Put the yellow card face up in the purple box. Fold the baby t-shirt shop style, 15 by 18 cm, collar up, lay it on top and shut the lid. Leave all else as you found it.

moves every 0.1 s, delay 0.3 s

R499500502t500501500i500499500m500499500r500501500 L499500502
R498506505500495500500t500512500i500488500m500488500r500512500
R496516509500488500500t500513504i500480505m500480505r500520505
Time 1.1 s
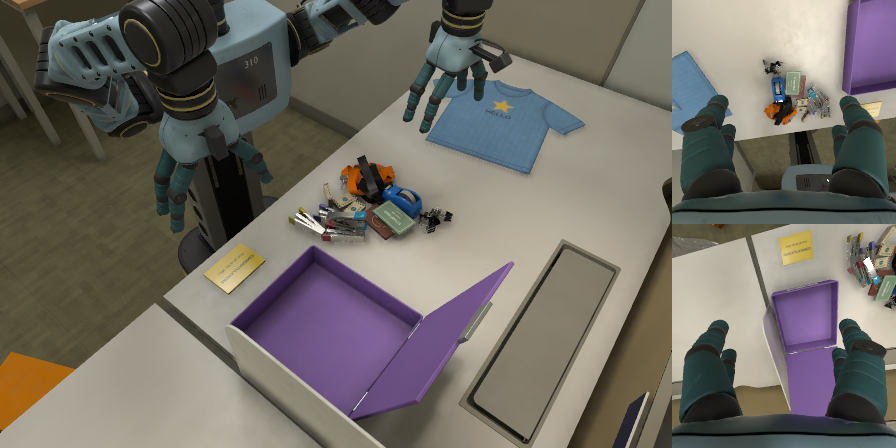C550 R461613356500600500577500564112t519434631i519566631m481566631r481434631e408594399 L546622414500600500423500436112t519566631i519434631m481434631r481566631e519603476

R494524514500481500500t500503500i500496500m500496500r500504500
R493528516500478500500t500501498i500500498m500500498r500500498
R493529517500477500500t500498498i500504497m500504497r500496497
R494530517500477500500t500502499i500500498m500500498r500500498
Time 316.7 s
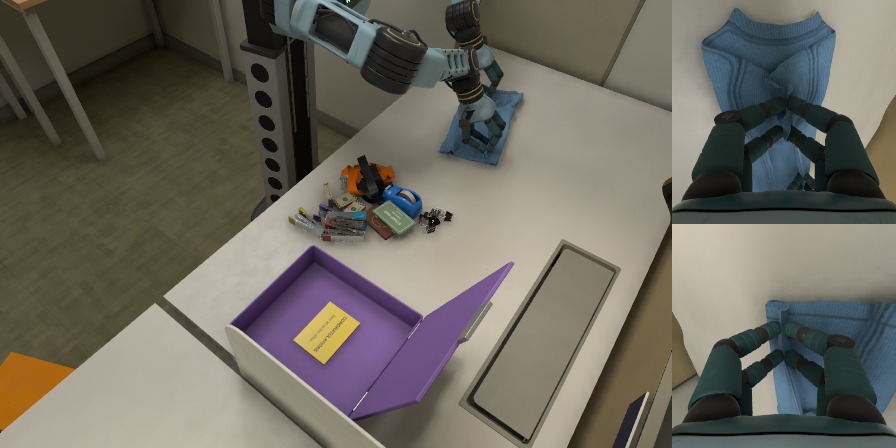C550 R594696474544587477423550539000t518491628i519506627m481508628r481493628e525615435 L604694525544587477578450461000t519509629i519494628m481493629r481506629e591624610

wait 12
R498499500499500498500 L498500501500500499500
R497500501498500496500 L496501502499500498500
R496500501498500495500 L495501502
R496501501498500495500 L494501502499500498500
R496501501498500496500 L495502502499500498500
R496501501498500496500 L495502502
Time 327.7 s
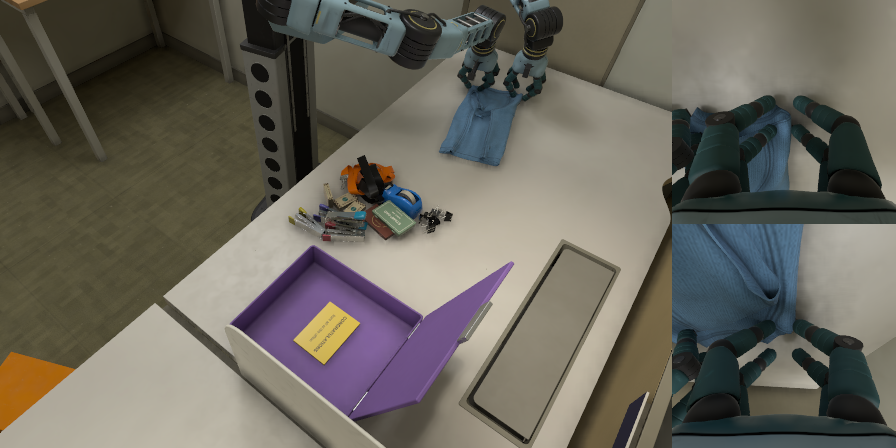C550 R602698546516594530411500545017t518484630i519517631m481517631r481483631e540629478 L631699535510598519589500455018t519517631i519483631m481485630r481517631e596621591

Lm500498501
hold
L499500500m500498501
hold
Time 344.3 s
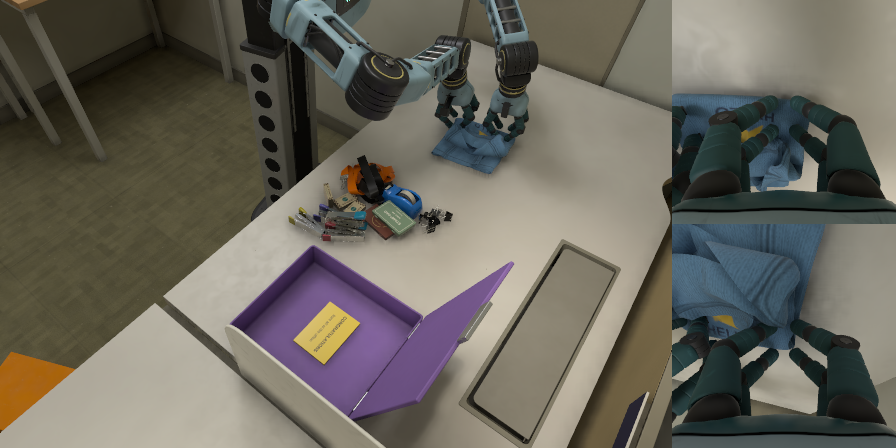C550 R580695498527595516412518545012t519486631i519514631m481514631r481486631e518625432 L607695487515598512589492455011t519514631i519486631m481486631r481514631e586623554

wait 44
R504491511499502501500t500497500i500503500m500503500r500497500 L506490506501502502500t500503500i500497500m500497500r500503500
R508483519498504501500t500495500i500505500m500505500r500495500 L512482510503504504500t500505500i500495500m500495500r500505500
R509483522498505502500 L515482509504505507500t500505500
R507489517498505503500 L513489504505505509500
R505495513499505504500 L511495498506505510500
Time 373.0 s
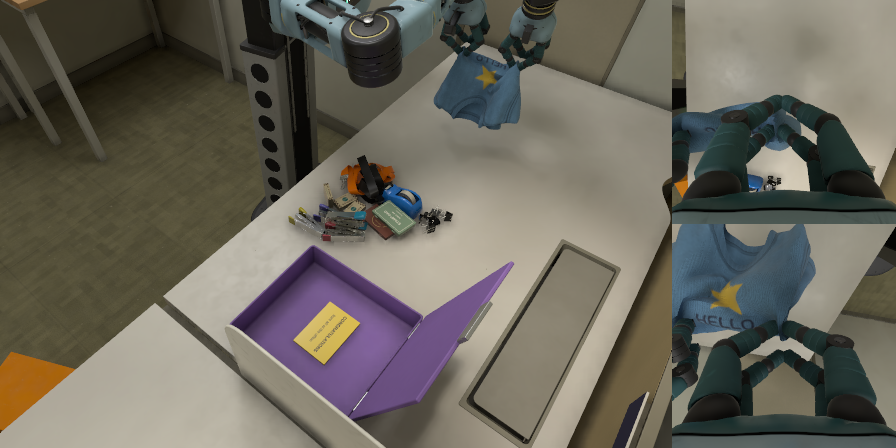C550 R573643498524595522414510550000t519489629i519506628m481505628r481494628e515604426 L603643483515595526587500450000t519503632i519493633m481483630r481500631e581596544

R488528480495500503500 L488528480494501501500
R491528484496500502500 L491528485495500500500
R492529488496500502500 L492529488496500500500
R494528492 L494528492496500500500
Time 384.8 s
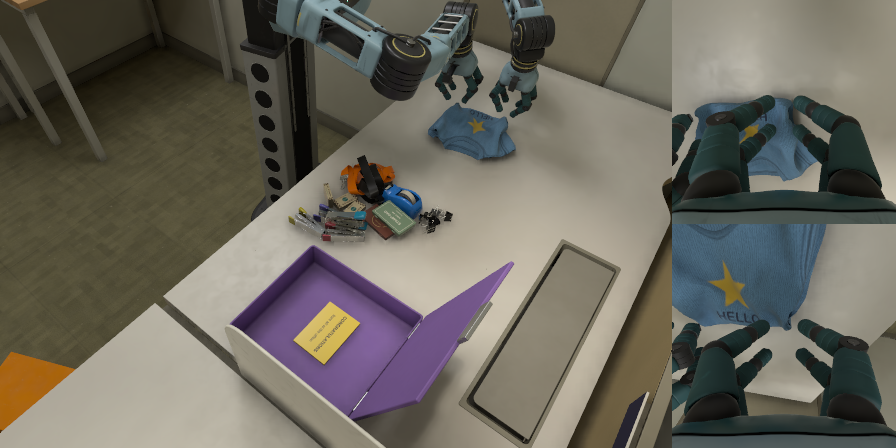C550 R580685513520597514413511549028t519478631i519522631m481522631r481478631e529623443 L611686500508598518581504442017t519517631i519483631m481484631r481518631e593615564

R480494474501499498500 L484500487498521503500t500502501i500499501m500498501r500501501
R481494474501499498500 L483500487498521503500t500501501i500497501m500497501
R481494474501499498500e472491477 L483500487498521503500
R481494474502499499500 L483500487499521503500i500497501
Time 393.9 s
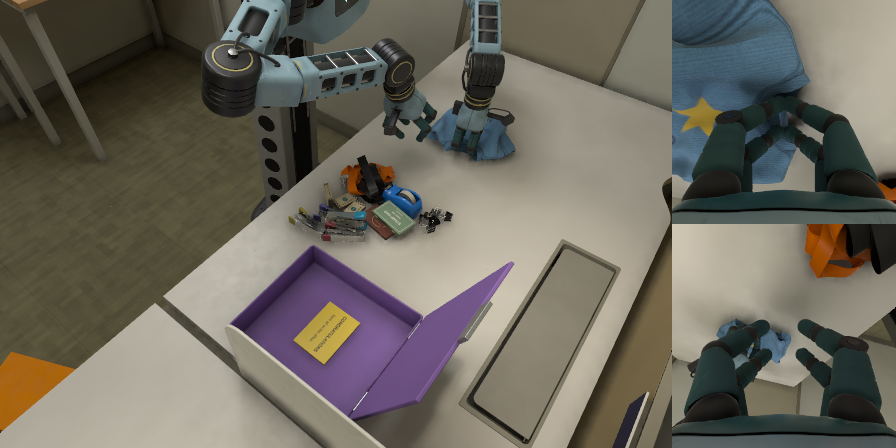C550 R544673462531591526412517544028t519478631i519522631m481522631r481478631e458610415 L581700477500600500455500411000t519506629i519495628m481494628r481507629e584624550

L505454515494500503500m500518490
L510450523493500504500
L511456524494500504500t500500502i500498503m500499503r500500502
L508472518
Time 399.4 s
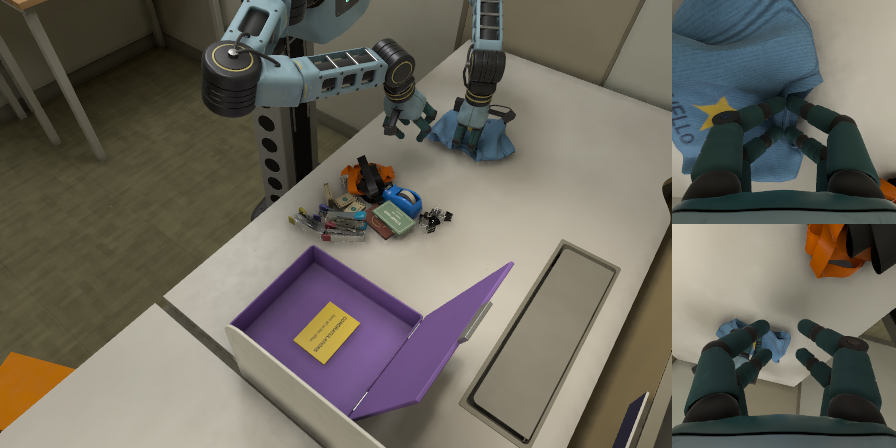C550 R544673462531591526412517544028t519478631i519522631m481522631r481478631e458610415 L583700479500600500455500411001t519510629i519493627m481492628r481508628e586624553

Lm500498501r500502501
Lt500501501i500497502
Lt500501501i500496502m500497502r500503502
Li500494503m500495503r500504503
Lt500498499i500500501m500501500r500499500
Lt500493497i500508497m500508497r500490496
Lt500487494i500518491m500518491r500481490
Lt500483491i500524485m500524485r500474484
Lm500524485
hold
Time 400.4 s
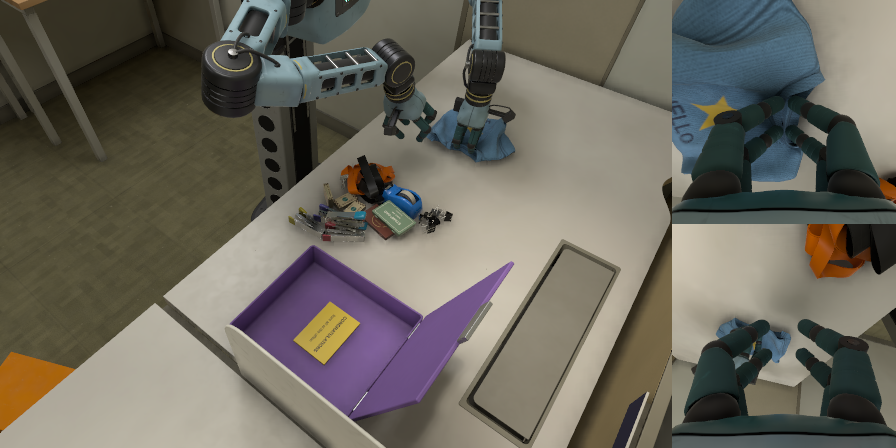C550 R544673462531591526412517544028t519478631i519522631m481522631r481478631e458610415 L582700479500600500455500411001t519510629i519494629m481492629r481509629e586624553

Lt500484492
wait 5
L500494501
L500488501
L501479502499500501500
L501472504498500502500
L503467508497500502500
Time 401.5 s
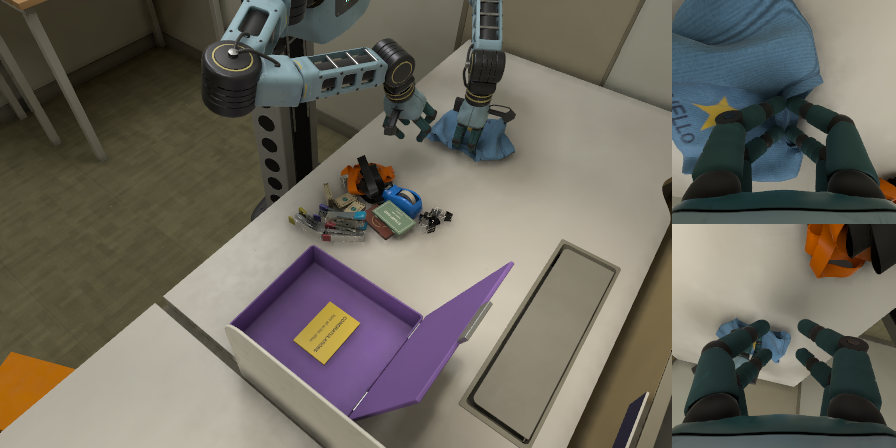C550 R544673462531591526412517544028t519478631i519522631m481522631r481478631e458610415 L582700480500600500455500411000t519510629i519494628m481493628r481508629e586623553

L504466509496500502500
L503476508
L501487505498500501500
hold
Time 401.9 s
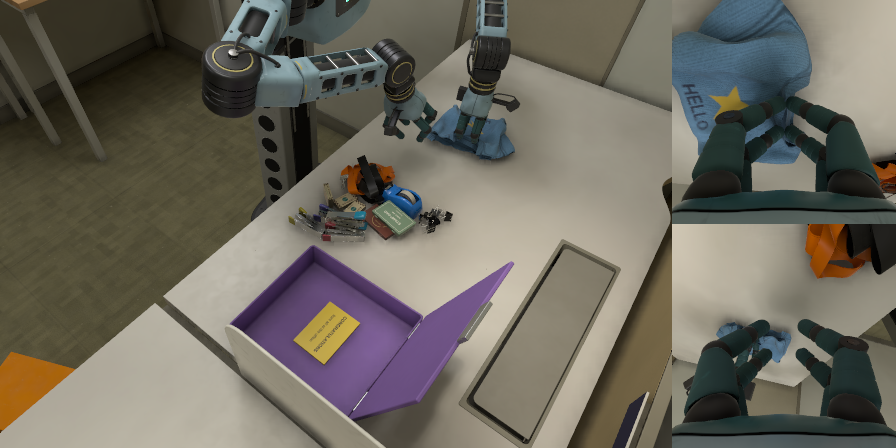C550 R544673462531591526412517544028t519478631i519522631m481522631r481478631e458610415 L583692480499600498455498411000t519509629i519494628m481493628r481508629e588620556

hold
hold
hold
hold
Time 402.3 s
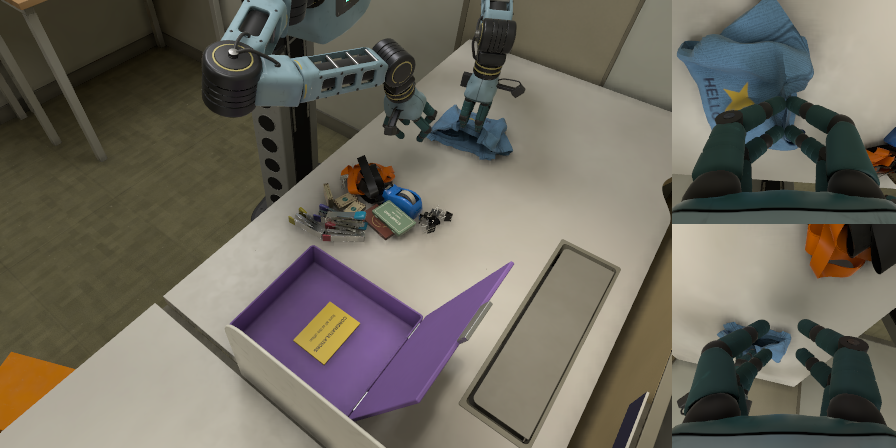C550 R544673462531591526412517544028t519478631i519522631m481522631r481478631e458610415 L584686482498600495455494411000t519509629i519494628m481493628r481508629e591617560

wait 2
L505485511
L510471522498500501500
L518462536496500502500
L522462546495500503500
L526469552495500503500
L526477554496500503500
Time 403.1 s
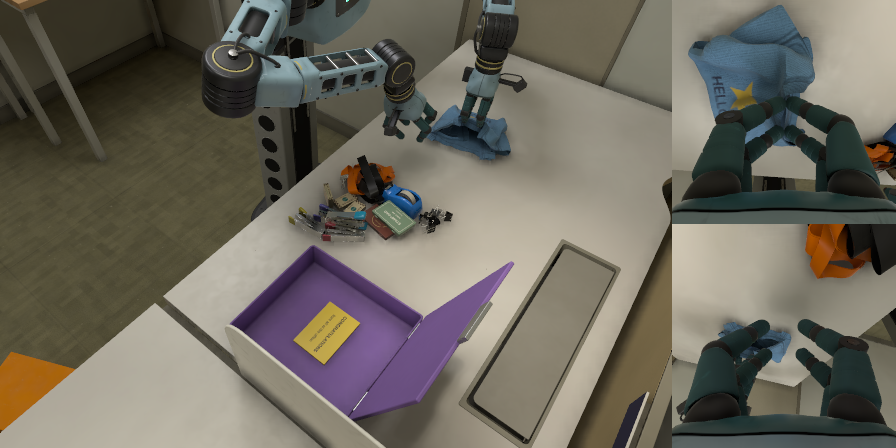C550 R544674462531591526412517544028t519478631i519522631m481522631r481478631e458610415 L585682485497600495455494411000t519509629i519494628m481493628r481508629e592615563

L526486554497500502500
L526495554497501502500
L526505554
L525512551498500502500m500524486
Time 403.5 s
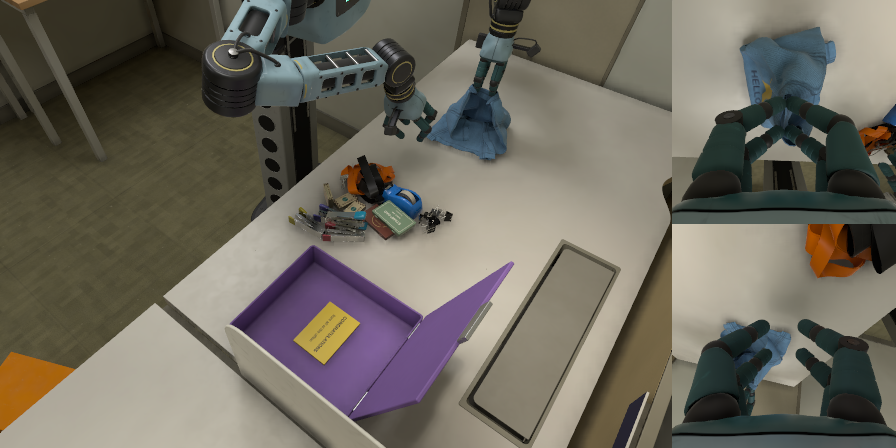C550 R544673462531591526412517544028t519478631i519522631m481522631r481478631e458610415 L593671500494599488455487411000t519509629i519494628m481493628r481508629e597611583

L517511536
L509507519
L502502507
hold
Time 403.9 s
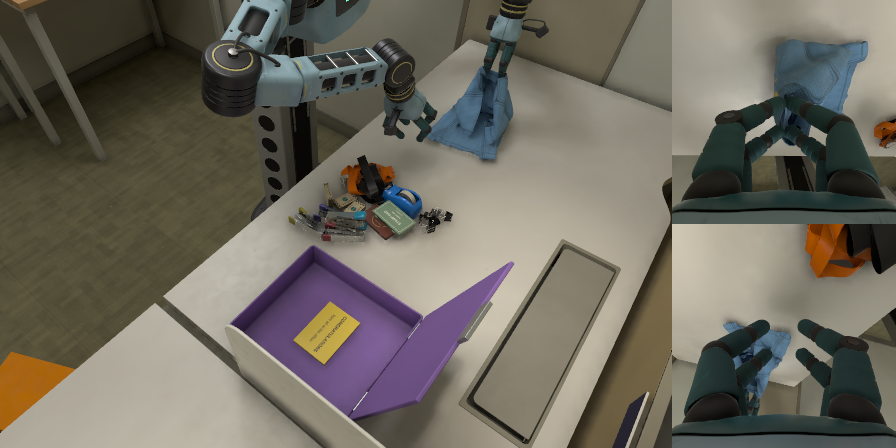C550 R544673462531591526412517544028t519478631i519522631m481522631r481478631e458610415 L602671518492599485455483412000t519509629i519494628m481493628r481508629e595611602

hold
hold
hold
hold
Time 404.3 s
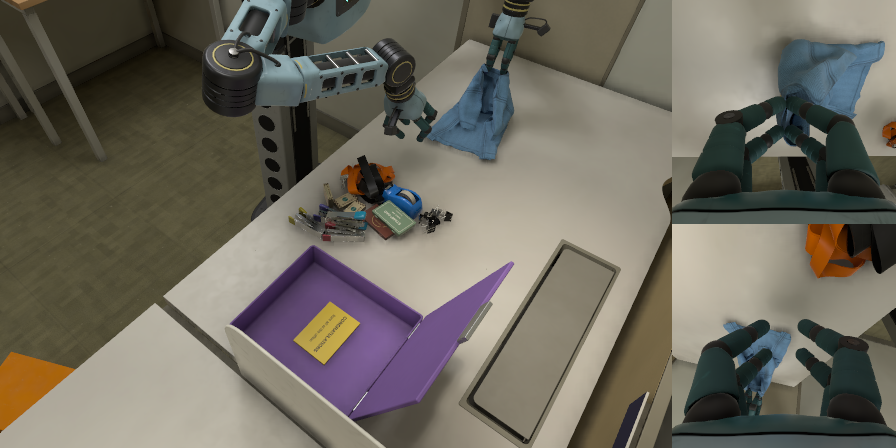C550 R544673462531591526412517544028t519478631i519522631m481522631r481478631e458610415 L605673523492598484456482412000t519509629i519494628m481493628r481509629e594612606

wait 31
L506509513499500500500
L513519526498500501500
L517529535497500501500
L517534536497500501500
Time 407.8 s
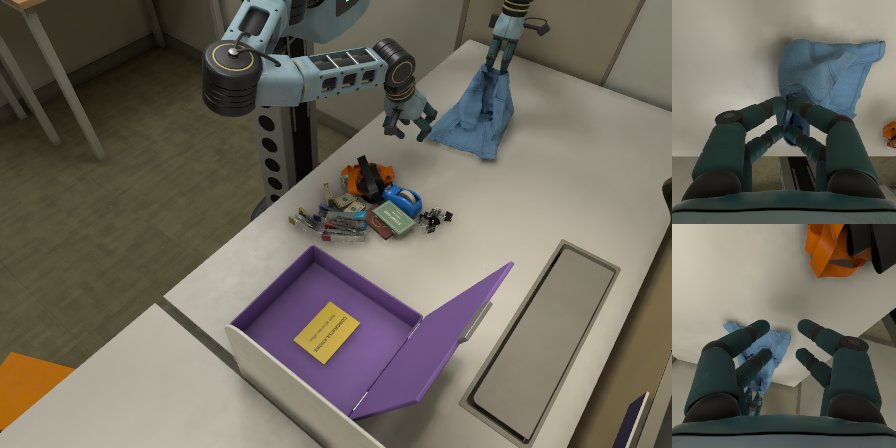C550 R544673462531591526412517544028t519478631i519522631m481522631r481478631e458610415 L605673523492598485456482412000t519509629i519494628m481493628r481509629e594612606

L515538533497500501500
L513539529
L511538526498500501500
L510534522498500501500e495505508
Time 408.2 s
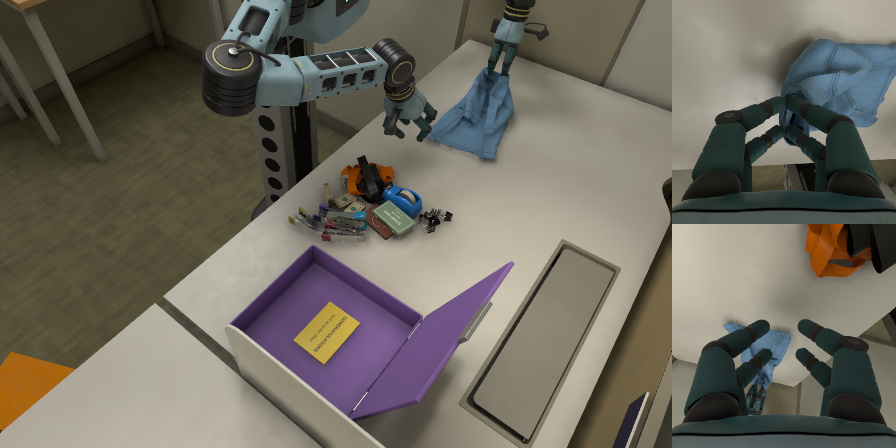C550 R544673462531591526412517544028t519478631i519522631m481522631r481478631e458610415 L610683534490598481456479413000t519509629i519494628m481493628r481509629e591615614

L507522515498500500500e497502505
L503511508e499500502
Le499501501
hold
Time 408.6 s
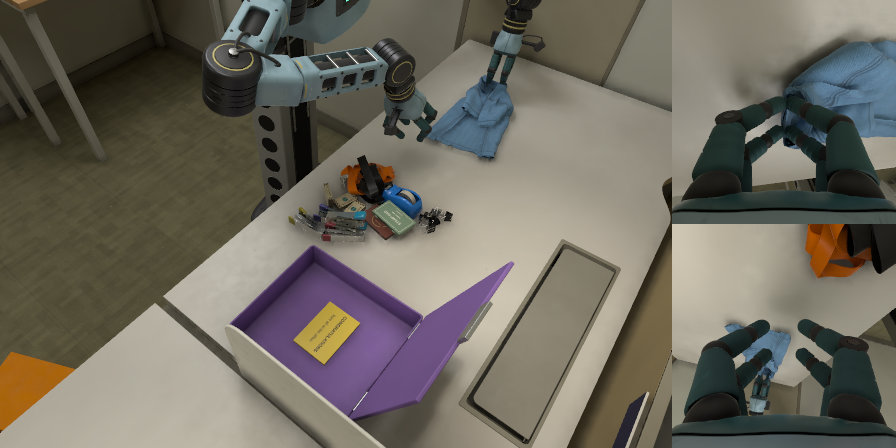C550 R544673462531591526412517544028t519478631i519522631m481522631r481478631e458610415 L614696542488597479456476413000t519509629i519494628m481493628r481509629e589618619

L499499500
hold
R508501505t500510500i500490500m500495500r500510500
R522504512502500501500
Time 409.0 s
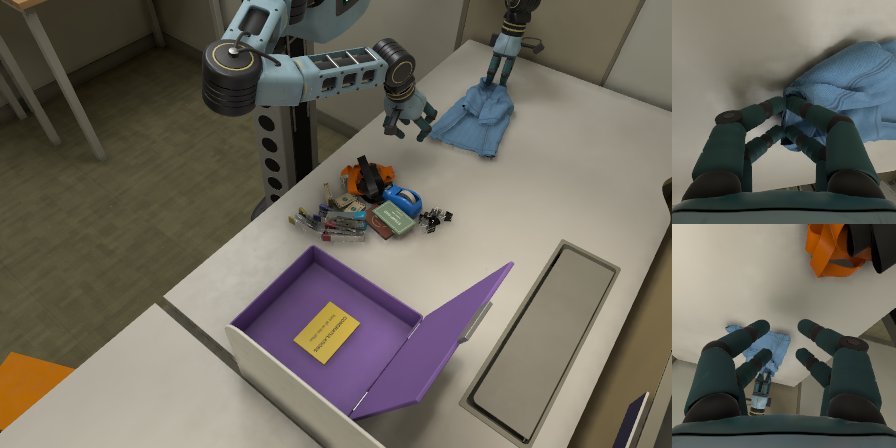C550 R544673462531591526412517544028t519478631i519522631m481522631r481478631e458610415 L615697543489597478456476414000t519509629i519494628m481493628r481509629e588619619

R536507518503500502500t500505500i500495500m500495500r500505500
R544508522503500503500t500503500i500496500m500495500r500504500
R546508523503500502500m500495500
R546508524503500502500t500502499i500496499m500497499r500503499
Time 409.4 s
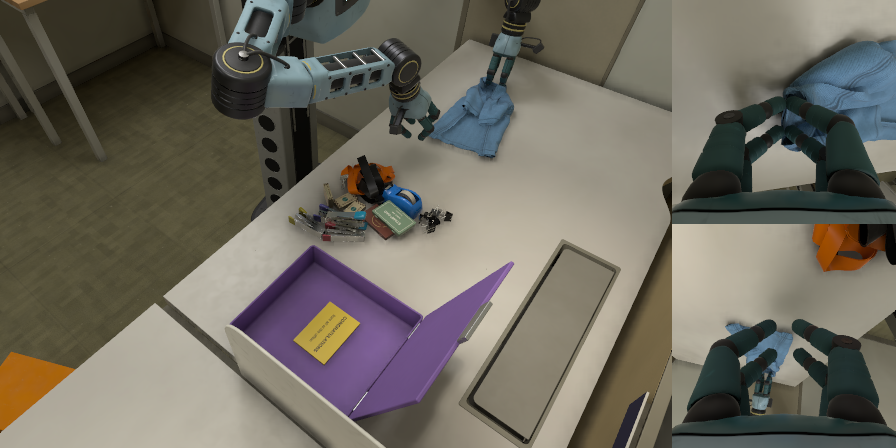C550 R548674464531591527412516545012t519486631i519515631m481518631r481485631e462611415 L615697543489597479456476414000t519509629i519494628m481493628r481509629e588619619

R543511524504500502500t500507497i500490496m500491496r500510496
R538515524504500503500t500504500i500495500m500496500r500504500
R533518524503500503500
R530520524503500504500t500501502i500499502m500500502r500500502e542510516
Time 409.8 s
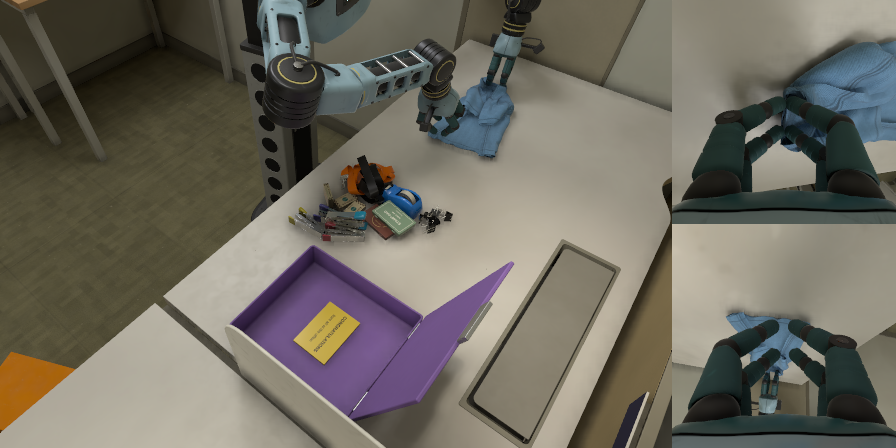C550 R564678472527591531411511545007t519488630i519511631m481513631r481488630e482615414 L615697543489597479456476414000t519509629i519494628m481493628r481509629e588619619

R528521524503500504500t500504501i500497501m500497501r500503501e539511518
R528521524503500504500m500496500
R523519521503501503500m500495500r500503500
R515517514t500505498i500493497m500495498r500506498
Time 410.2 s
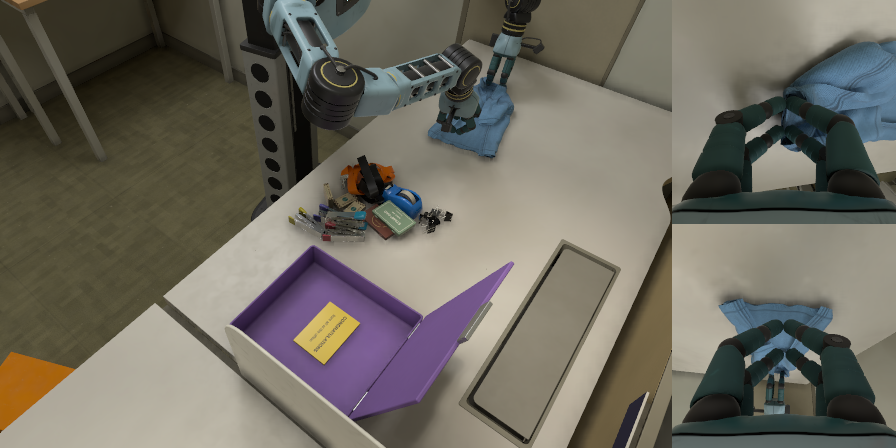C550 R576684480522591535411505545000t519492631i519507631m481509631r481492631e498620419 L615697543489597479456476414000t519509629i519494628m481493628r481509629e588619619

R506515507t500505498i500492497m500495498
R502514503i500493497
R500512502t500505498i500493497
hold
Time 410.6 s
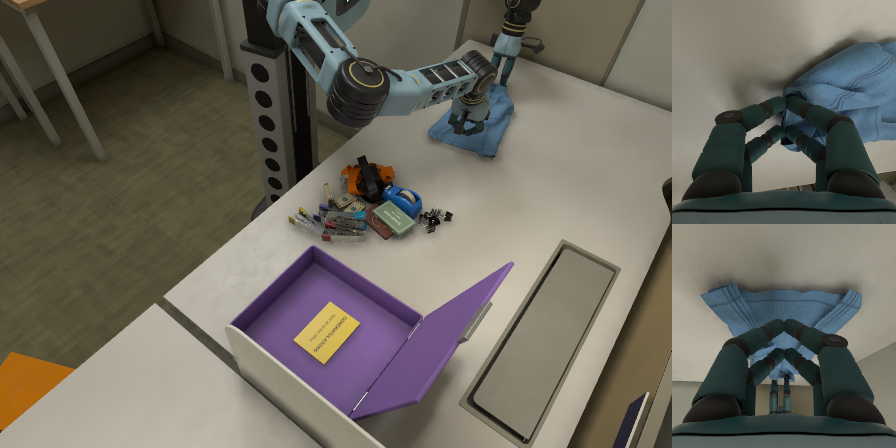C550 R583691487519591538411500545000t519494632i519507632m481507631r481494631e509624425 L615697543489597478456476414000t519509629i519494628m481493628r481509629e588619620

Rt500504498i500494497r500505498
hold
hold
hold
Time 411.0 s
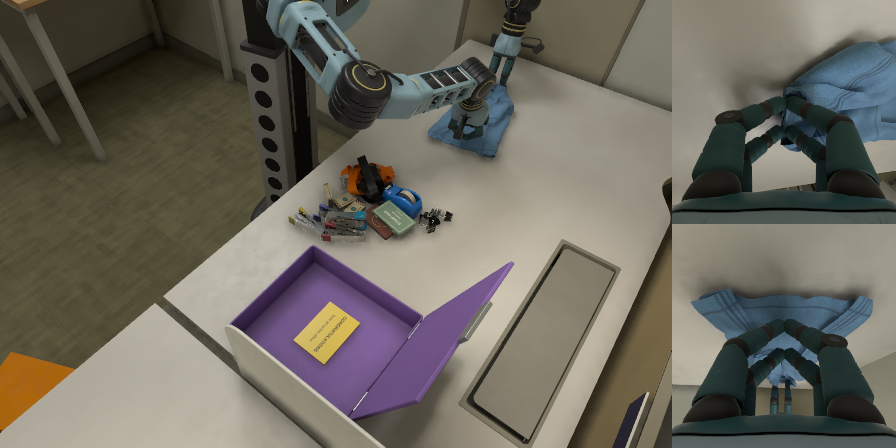C550 R584694487519591538411500545000t519494632i519506632m481507631r481494631e510626426 L615697543489597478456476414000t519509629i519494628m481493628r481509629e588619620

hold
R499499499
Rt500503498
Ri500494497
hold
Ri500495497
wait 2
R499501500t500503499i500495498m500496498r500504498
R499503500
R499505500t500502499
R498506500i500496498
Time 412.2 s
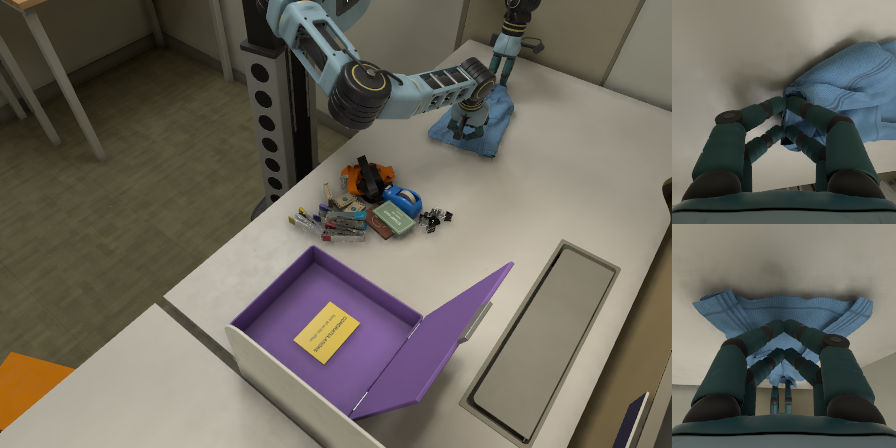C550 R584694487519591538411500546000t519494631i519506631m481507631r481494631e510626426 L615697543489597478456476414000t519509629i519494628m481493628r481509629e588619620

R498507500r500504498
R499507500
R499507500
R499507500
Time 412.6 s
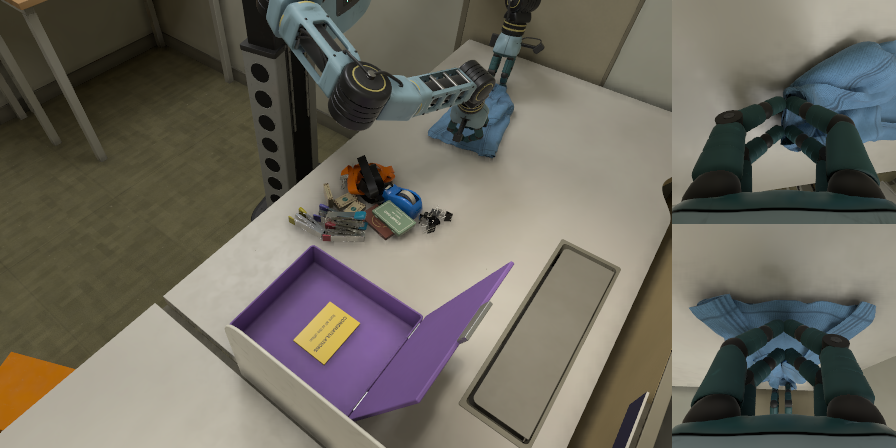C550 R584696487519591538411500545000t519494631i519506631m481507631r481494631e510627427 L615697543489597478456476414000t519509629i519494628m481493628r481509629e588619620

R499506500t500506497i500490495m500491495r500509495
R499499500t500512494i500481490m500482490r500518490
Rt500517491i500475485m500476485r500524485
Ri500475485
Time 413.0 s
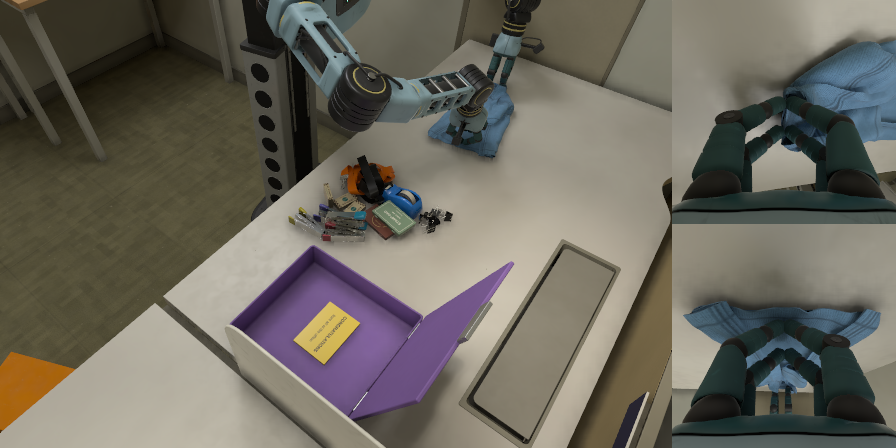C550 R584698487520591538411500545000t518494631i519506631m481507631r481494631e510628427 L615697543489597478456476414000t519509629i519494628m481493628r481509629e588619620

Rm500477486
hold
Ri500475485
Rt500515493i500476487m500478488r500522487 Lr500474484
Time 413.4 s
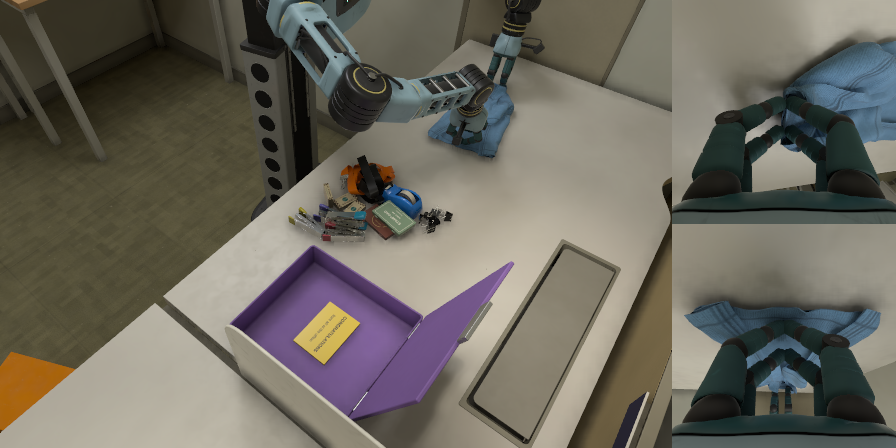C550 R584698487519591538411500545000t518495630i519505630m481506630r481495630e510628427 L615697543489597478456476414000t519509629i519494628m481493628r481509629e588619619

Ri500477488m500479489r500521488 L499499500t500487494i500519489m500520489r500478488
Ri500476487m500479488 L498498499t500496499i500506497m500507497r500491496
Rt500516492m500478487r500522487 Lt500505502i500493502m500494502r500504501
Ri500475486r500523487 L498498499t500507502i500490503m500491503r500508502
Rt500517491i500475485 Lt500507502i500489503m500490503r500509502
R499500500m500477486r500523486 Lt500504501i500493502m500494502r500506501
Ri500474484r500524485 L499499500t500501500i500497500m500498500r500502500
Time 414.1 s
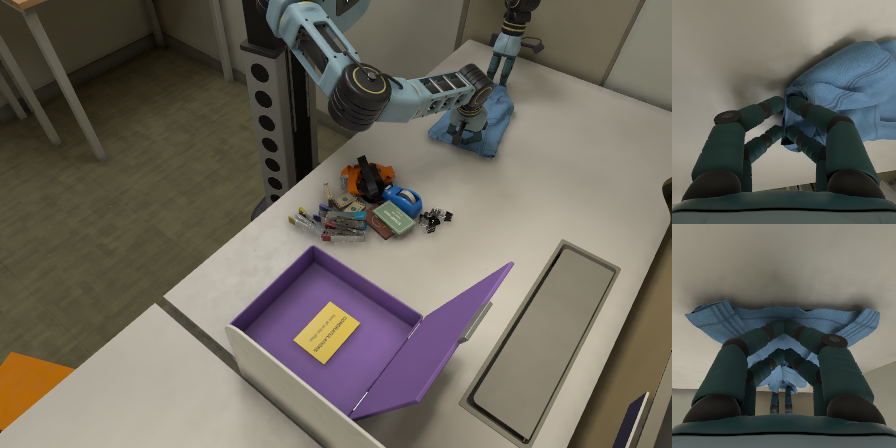C550 R584698487519591538411500545000t518495631i519505631m481506630r481495630e510628427 L615697543489597478456476414003t519511630i519492629m481491629r481510630e588619620

Rm500476486
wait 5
L498500499
hold
hold
